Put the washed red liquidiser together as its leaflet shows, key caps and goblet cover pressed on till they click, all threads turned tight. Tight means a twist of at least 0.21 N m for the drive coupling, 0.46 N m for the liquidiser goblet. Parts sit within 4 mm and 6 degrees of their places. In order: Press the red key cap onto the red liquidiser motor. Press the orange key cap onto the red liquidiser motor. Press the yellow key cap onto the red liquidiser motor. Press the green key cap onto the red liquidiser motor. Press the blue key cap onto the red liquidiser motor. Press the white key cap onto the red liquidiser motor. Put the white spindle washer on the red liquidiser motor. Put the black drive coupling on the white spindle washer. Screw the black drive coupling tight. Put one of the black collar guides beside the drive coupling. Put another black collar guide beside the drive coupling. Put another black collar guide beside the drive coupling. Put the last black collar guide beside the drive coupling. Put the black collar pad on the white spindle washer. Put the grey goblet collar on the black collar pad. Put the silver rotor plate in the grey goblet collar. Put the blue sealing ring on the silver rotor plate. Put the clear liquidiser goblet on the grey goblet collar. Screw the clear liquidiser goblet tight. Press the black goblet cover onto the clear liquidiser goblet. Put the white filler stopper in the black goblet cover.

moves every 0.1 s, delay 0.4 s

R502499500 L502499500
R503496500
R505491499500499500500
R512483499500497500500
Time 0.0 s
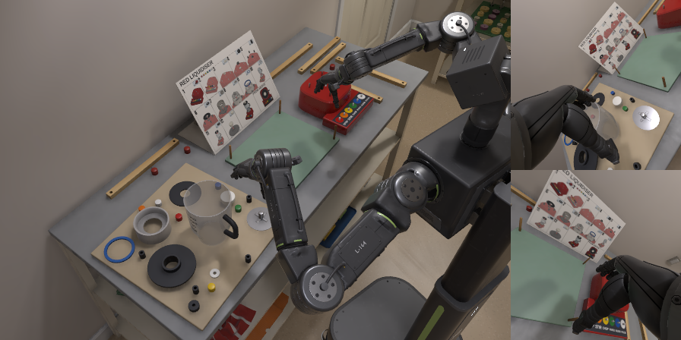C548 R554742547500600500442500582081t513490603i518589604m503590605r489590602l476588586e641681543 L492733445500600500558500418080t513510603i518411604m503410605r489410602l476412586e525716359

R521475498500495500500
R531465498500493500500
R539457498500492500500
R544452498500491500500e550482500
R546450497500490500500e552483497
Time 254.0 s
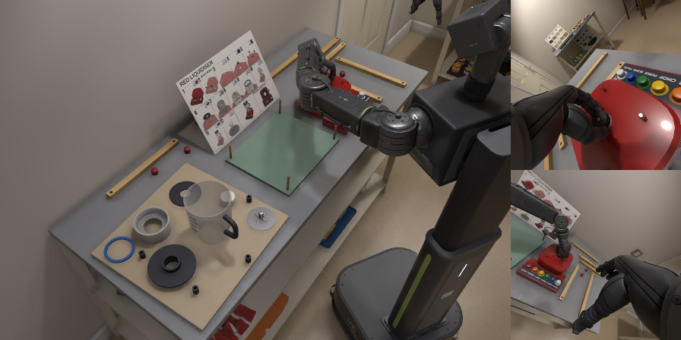C548 R634692588500600500431500573081t513490603i518589604m503590605r489590602l476588586e722666557 L563774611499600499419499442024t513478604i520441605m505442605r492467550l482467545e541720526

Lt501491498i499505499m500506498
L500499497500499500500t500501500i501500500m500501500r500501500
L500499497500498500500i500499500m500499500r501501501
L500499497500496500500t500501500i500498500m500498500
L500499497500485500500t500502500i500498500m500498500
L500500498500467501500t500503500i500497500m500498500e474491481
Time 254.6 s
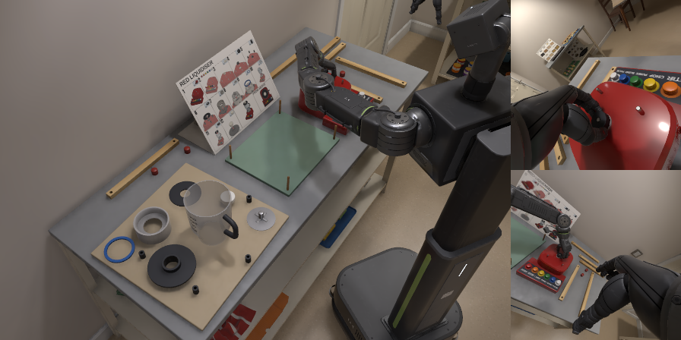C548 R633692588500600500431500573081t513490603i518589604m503590605r489590602l476588586e722666557 L563774611500600500414500449024t512479604i520442606m505442605r491465548l482465543e544721528

L500499498500450501500t500504500m500496500
L500499498501441500500
L501499497502439499500m500499500e484466489
L502499498502439499500t501501500m500501499r500500502l500501502
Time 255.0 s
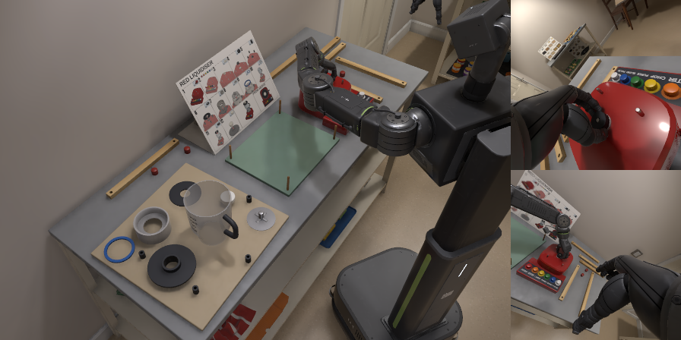C548 R633692588500600500431500573081t513490603i518589604m503590605r489590602l476588586e722666557 L563774611500600499418499442029t511481604i521439606m505439606r492466548l482465543e540720525

L502499498502439499500l500502502
L502498499502437499500i500500499l500501502e517483516
L500498500502443500500
L500497500502460500500
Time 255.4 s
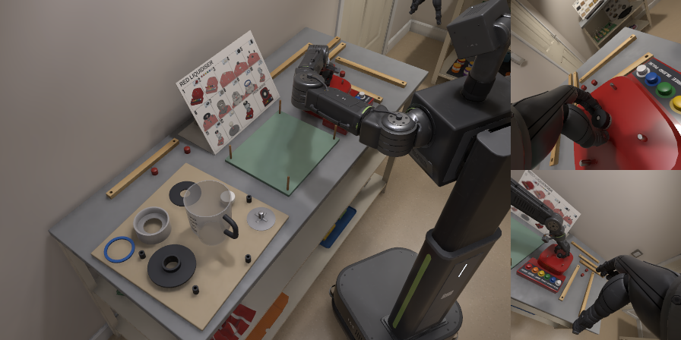C548 R633692588500600500431500573081t513490603i518589604m503590605r489590602l476588586e722666557 L563774610498600499468498405035t511484604i521437606m505436606r492466548l482465543e533710520

Lr499500502l500500501
hold
Ll500500501
Lr500500502l500500501
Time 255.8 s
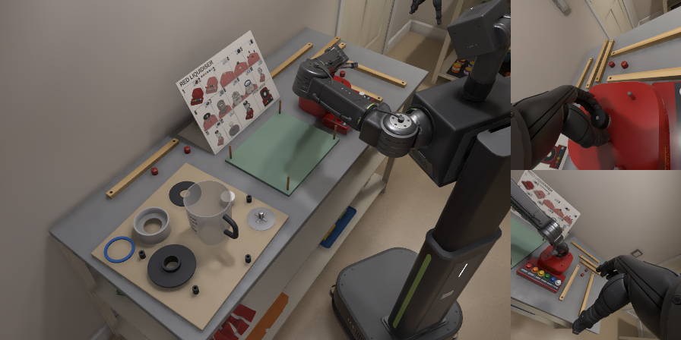C548 R633692588500600500431500573081t513490603i518589604m503590605r489590602l476588586e722666557 L563774610500600499532499405035t512484604i521437605m505437605r492466550l482467545e538706524

Lt500499500i499501500m500501500r500500503l501500504
Lt500496500i499504500m500504500r500500503
L500500499500501500500
Lt500496500i500504500m500504500
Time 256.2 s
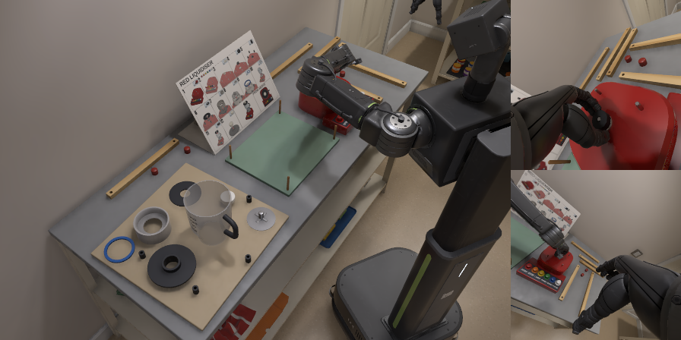C548 R633692588500600500431500573081t513490603i518589604m503590605r489590602l476588586e722666557 L563774610500600500543500410035t512484604i521437605m505437605r492466552l482467547e539706525

L500500499500502500500t500497500i500499500m500504500
L500499498500504500500t500497500
L500499498500507500500t501494499i500503500l500500499
L500499498500521500500t502484496i499509499m500507498r500500498l500500498
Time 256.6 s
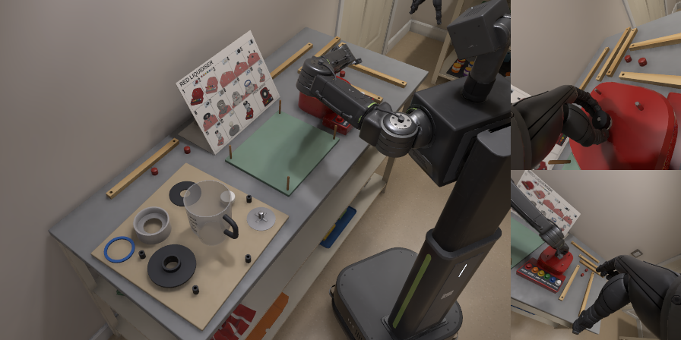C548 R633692588500600500431500573081t513490603i518589604m503590605r489590602l476588586e722666557 L563774610500600500543500409029t512481604i520439605m505440605r492466555l482467550e539706525

L500500498500538500500m500507497e488501490
L500500498500553499500t501486496m500507497r500500497l500500498
L500499499500559499500t501484495i499509498m500509497l501500498
L500499499501560499500t501482494i499512497m500511496r500500498
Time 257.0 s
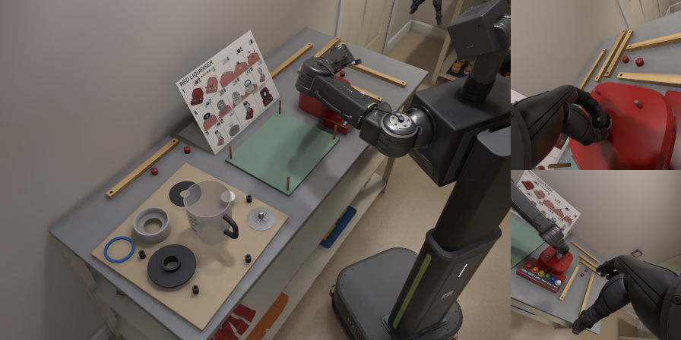C548 R633692588500600500431500573081t513490603i518589604m503590605r489590602l476588586e722666557 L563774610500600499535500406025t513479604i520440605m505442605r492466555l482467549e537706524

L500499499501560499500t501480493i499513496m500512495r500500498l500500498
L501499499501561499500t501479492r500500498l500500498
L501499498501563499500r500500498
L502499497501552498500r500500498l500500498
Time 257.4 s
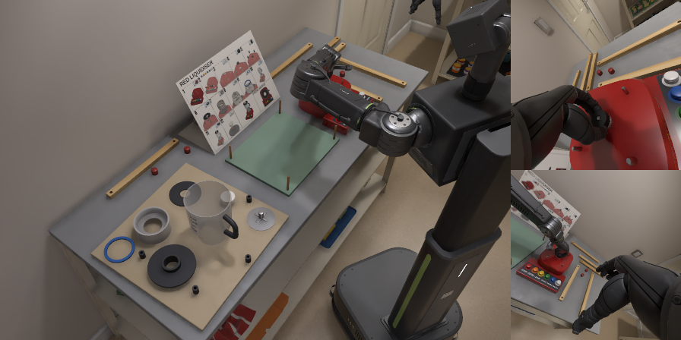C548 R633692588500600500431500573081t513490603i518589604m503590605r489590602l476588586e722665557 L563774610499600498476498403023t513477604i520440605m505442605r492466552l483467547e533709521

L502499497501534498500r500499498
hold
hold
hold
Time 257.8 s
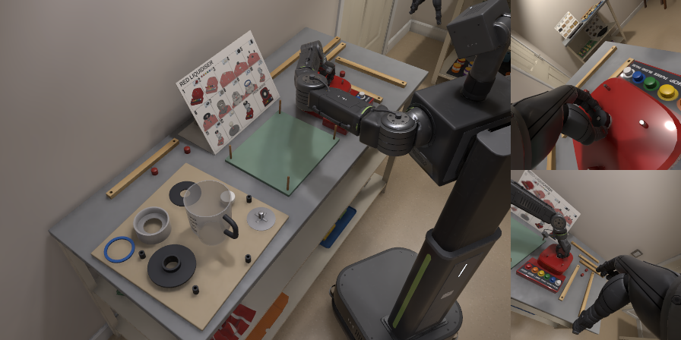C548 R633692588500600500431500573081t513490603i518589604m503590605r489590602l476588586e722665557 L563774611499600499426498432023t513477604i520440605m505442604r492467550l482467545e537717523

Lm500511496r500499499l500499499
Lt501485495i499508498m500508497
L502498496500499501500t500496499i500502499m500502499r499500500l501500500
Lt500501500i500499500m500499500r500501501l500501501
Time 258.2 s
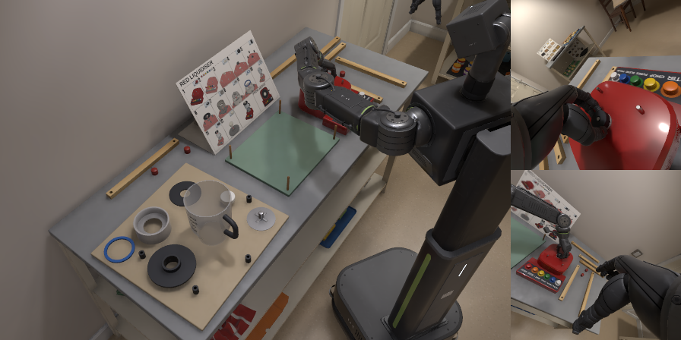C548 R633692588500600500431500573081t513490603i518589604m503590605r489590602l476588586e722665557 L563774611501600499414500449023t512477603i520441605m505442604r492466548l482467544e544720528

L501499497500497501500i500498500m500499500
L499499499500492501500t501501500i500498500m500498500
L499499499500475501500t501501500i500497500m500498500e480493486
L499499499500458501500t501506500i500496500m501495500r500500501l500500501
L500499498501445500500t501506500r500500503l501500503
L500499497502441500500i500499501m501498501e480466487
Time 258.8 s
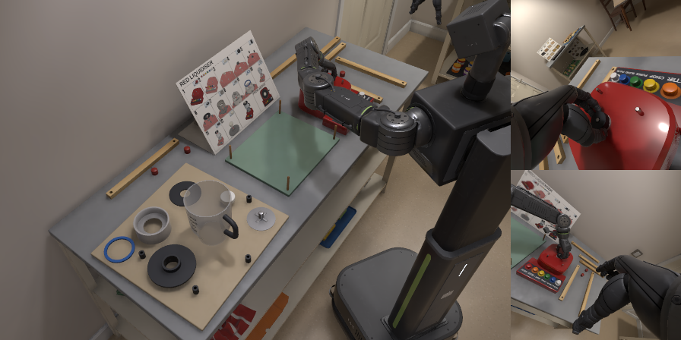C548 R633692588500600500431500573081t513490603i518589604m503590605r489590602l476588586e722665557 L563774611500600499415500448027t511480604i520439605m504440605r492466549l482467544e543720527

L501499497502440499500t501502501l501501502
L502499498502440499500r500500502l500500501e506463506
L502499499501439499500l500500501
L501498500502440500500r500500502l500500502
